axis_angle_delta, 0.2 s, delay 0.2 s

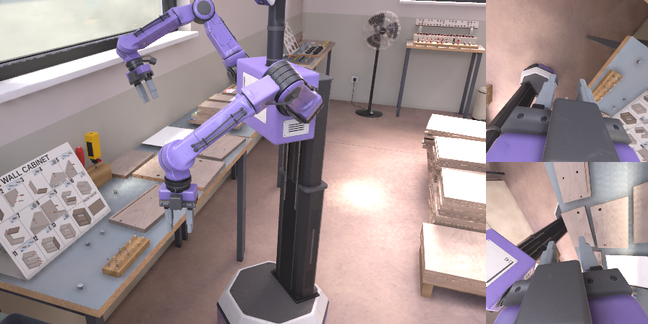R 454 -269 1174, -27 36 -89, 52 -72 -45, 44. L 555 417 1009, 1 -1 -100, 88 -47 1, 44. Base. Camera 826 1385 1663, -39 -82 -42, -91 42 1

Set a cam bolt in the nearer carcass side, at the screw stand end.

right position: -0.1 -0.4 -0.1; rotation: 0.98 -0.13 -0.17 0.2; gripper: 4.4
left position: 0.1 -0.4 0.1; rotation: 0.97 0.25 -0.05 0.3
base: 0.0 0.0 -11.2
